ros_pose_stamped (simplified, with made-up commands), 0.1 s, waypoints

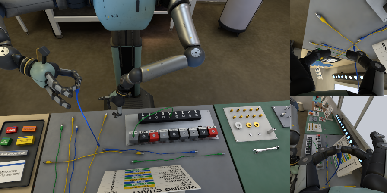R 602 -174 573, 34 90 -26, 91 -25 33, 6, tips 0 -12 129, 23 78 145, 0 12 130, -23 78 145. L 467 -113 148, 25 -44 -87, 87 49 0, 32, tips 0 25 129, 23 -102 129, 0 -24 130, -23 -102 129. Base. Camera 979 -16 1049, -55 10 -83, 10 99 5
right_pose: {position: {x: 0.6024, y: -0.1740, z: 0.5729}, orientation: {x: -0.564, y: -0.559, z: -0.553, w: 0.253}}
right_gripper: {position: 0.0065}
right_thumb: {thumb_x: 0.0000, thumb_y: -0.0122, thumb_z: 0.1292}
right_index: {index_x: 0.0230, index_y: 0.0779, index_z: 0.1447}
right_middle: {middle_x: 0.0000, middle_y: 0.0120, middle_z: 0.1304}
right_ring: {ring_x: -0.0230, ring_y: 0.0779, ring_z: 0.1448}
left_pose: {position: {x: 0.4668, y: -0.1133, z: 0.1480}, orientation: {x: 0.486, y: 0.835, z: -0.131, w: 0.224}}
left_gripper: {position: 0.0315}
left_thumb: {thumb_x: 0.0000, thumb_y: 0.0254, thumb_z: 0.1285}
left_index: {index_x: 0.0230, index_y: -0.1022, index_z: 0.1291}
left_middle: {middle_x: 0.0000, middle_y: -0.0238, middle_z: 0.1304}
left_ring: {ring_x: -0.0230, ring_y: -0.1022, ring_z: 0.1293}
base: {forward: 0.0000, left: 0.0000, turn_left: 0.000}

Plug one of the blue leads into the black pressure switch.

right_pose: {position: {x: 0.5754, y: -0.1681, z: 0.5728}, orientation: {x: -0.559, y: -0.562, z: -0.554, w: 0.255}}
right_gripper: {position: 0.0000}
right_thumb: {thumb_x: 0.0000, thumb_y: 0.0038, thumb_z: 0.1181}
right_index: {index_x: 0.0230, index_y: 0.0789, index_z: 0.1445}
right_middle: {middle_x: 0.0000, middle_y: -0.0141, middle_z: 0.1104}
right_ring: {ring_x: -0.0230, ring_y: 0.0776, ring_z: 0.1449}
left_pose: {position: {x: 0.4671, y: -0.1132, z: 0.1478}, orientation: {x: 0.485, y: 0.835, z: -0.131, w: 0.224}}
left_gripper: {position: 0.0319}
left_thumb: {thumb_x: 0.0000, thumb_y: 0.0257, thumb_z: 0.1286}
left_index: {index_x: 0.0230, index_y: -0.1023, index_z: 0.1290}
left_middle: {middle_x: 0.0000, middle_y: -0.0244, middle_z: 0.1303}
left_ring: {ring_x: -0.0230, ring_y: -0.1022, ring_z: 0.1291}
base: {forward: -0.0004, left: 0.0003, turn_left: 0.000}
